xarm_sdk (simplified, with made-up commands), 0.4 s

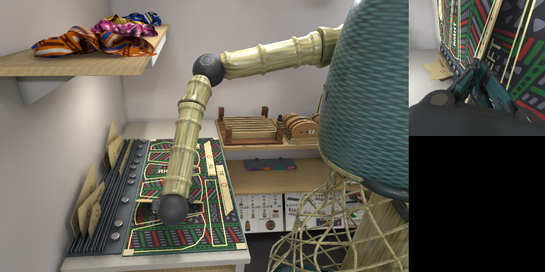R 673 125 849, 42 -68 -60, -12 62 -78, 2. Base. Camera 374 756 1490, 21 -86 -47, -97 -24 1
arm.set_servo_cartesian([672.6, 125.3, 848.9, -127.7, 10.3, -156.0])
arm.set_gripper_position(17)
base.move(0.0, 0.0, 0.0)

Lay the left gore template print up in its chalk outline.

arm.set_servo_cartesian([672.5, 126.2, 847.0, -127.7, 10.3, -156.2])
arm.set_gripper_position(152)
